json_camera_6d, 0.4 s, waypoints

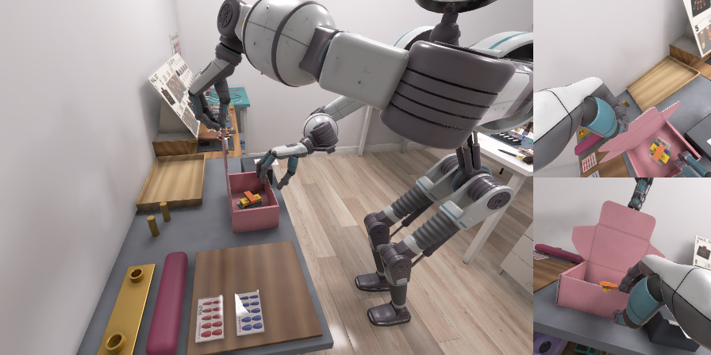R 19 15 908, -40 90 17, -89 -35 -29, 45, tips 21 25 153, 30 90 155, 6 91 154. L -136 -157 720, 17 83 54, 98 -18 -4, 0, tips 21 -50 153, 30 -65 155, 6 -63 154. Base. Camera 1375, 0 -84 -54
{"right": {"position": [0.019, 0.015, 0.908], "rotation": [0.200, 0.266, -0.943, -0.894, -0.346, -0.287], "gripper": 0.045, "thumb": [0.021, 0.025, 0.153], "index": [0.030, 0.090, 0.155], "middle": [0.006, 0.091, 0.154]}, "left": {"position": [-0.136, -0.157, 0.720], "rotation": [-0.062, -0.534, 0.844, 0.984, -0.176, -0.039], "gripper": 0.000, "thumb": [0.021, -0.050, 0.153], "index": [0.030, -0.065, 0.155], "middle": [0.006, -0.063, 0.154]}, "base": [0.000, 0.000, 0.000]}

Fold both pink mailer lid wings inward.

{"right": {"position": [0.025, 0.023, 0.915], "rotation": [0.200, 0.264, -0.943, -0.893, -0.347, -0.287], "gripper": 0.045, "thumb": [0.021, 0.025, 0.153], "index": [0.030, 0.090, 0.154], "middle": [0.006, 0.091, 0.154]}, "left": {"position": [-0.110, -0.152, 0.728], "rotation": [-0.063, -0.530, 0.845, 0.996, -0.081, 0.023], "gripper": 0.000, "thumb": [0.022, -0.053, 0.152], "index": [0.029, -0.059, 0.154], "middle": [0.006, -0.060, 0.154]}, "base": [0.000, 0.000, 0.000]}
